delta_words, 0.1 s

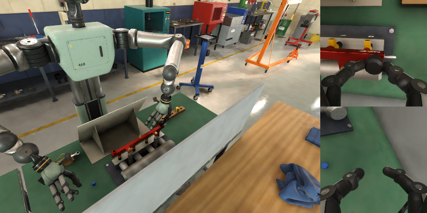R -311 692 317, 71 66 -23, 22 -52 -83, 30, tips 0 -25 144, 23 102 129, 0 23 146, -23 101 131. L 44 666 704, -9 99 -7, 79 11 60, 25, tips 0 23 144, 23 -97 134, 0 -20 146, -23 -95 136. Base. Camera 833, 3 61 79, 100 -5 0

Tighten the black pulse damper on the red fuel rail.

R right 0 open 1t500499500i500500500m500500500r500503497 L right 0 cw 27 close 15t500478491i500507505m500533484r500507504 B500500500
